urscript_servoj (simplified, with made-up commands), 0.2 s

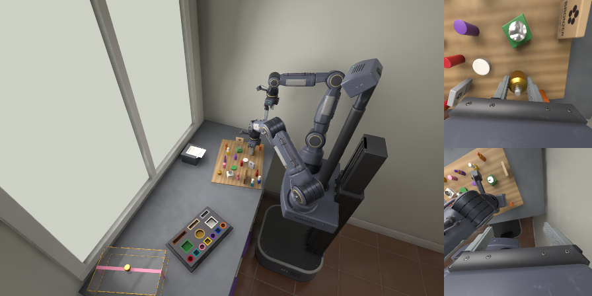R joints 6 0 12 99 -20 83 15, 369 -273 307, 0 0 -100, -11 -99 0, 110. L joints -44 69 2 73 -21 55 58, 422 -177 37, 0 1 -100, -2 -100 -1, 36. Torso joints 500. Base. Camera 211 963 1169, 26 -67 -70, -93 -36 0
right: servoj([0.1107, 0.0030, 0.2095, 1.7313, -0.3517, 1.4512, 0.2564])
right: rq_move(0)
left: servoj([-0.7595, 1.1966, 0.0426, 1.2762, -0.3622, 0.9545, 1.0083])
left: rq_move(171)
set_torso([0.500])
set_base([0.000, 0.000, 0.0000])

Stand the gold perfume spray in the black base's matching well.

left: servoj([-0.7609, 1.1892, 0.0438, 1.2761, -0.3605, 0.9626, 1.0074])
left: rq_move(255)
set_base([0.000, 0.000, -0.0001])
